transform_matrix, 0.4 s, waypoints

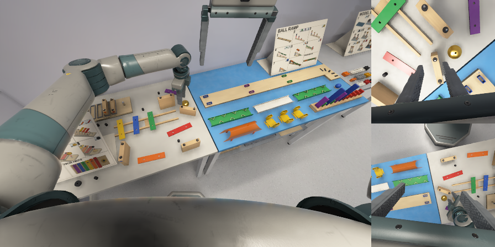R 511 -109 1268, 0 0 -100, 0 100 0, 128. L 664 35 915, 0 0 -100, 96 -28 0, 44. Base. Head 1 58. Camera 126 1 1540, 52 1 -85, 2 -100 0
right matrix: -1.000 0.001 -0.002 0.511 0.001 1.000 0.000 -0.109 0.002 0.000 -1.000 1.268; gripper: 0.128
left matrix: 0.282 0.959 0.000 0.664 0.959 -0.282 0.005 0.035 0.004 -0.001 -1.000 0.915; gripper: 0.044
base: 0.000 0.000 0.000
head: 0.021 1.019

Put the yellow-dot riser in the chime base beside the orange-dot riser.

right matrix: -1.000 0.000 -0.001 0.511 0.000 1.000 0.000 -0.109 0.001 0.000 -1.000 1.268
left matrix: 0.206 0.979 0.008 0.663 0.979 -0.206 -0.001 -0.002 0.000 0.008 -1.000 0.880
